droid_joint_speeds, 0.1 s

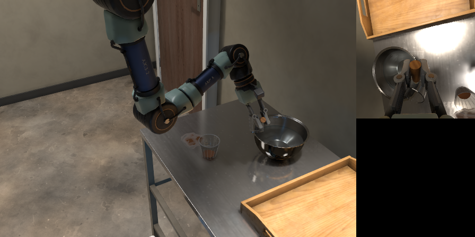R joints 85 4 108 -28 -100 -78, -73 -404 213, -45 -20 -87, 19 93 -31, 15. Torso joints 471. Base. Camera -741 319 896, 70 -43 -57, -54 -84 -3

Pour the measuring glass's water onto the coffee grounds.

[-0.08, 0.42, -0.69, -0.31, 0.28, -0.43, 1.00, 0.000, 0.000, 0.000, 0.00]
